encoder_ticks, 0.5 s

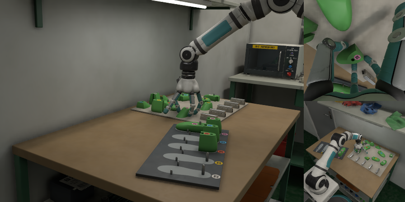R joints -9 61 68 0 51 -168, 720 102 24, 0 0 -100, -100 6 0, 57, tips 0 -37 146, 112 -36 129, 21 29 147, -21 29 147, -112 -37 130. Torso joints 743. Base. Camera 135 1314 385, 52 -82 -23, -84 -54 3
1949,2737,2823,2050,2633,139,57,0,-37,146,112,-36,129,21,29,147,-21,29,147,-112,-37,130,743,0,0,2048

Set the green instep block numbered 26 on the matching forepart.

1949,2737,2823,2050,2633,139,45,0,-34,146,112,-36,130,17,23,146,-19,26,146,-113,-37,130,743,0,0,2048
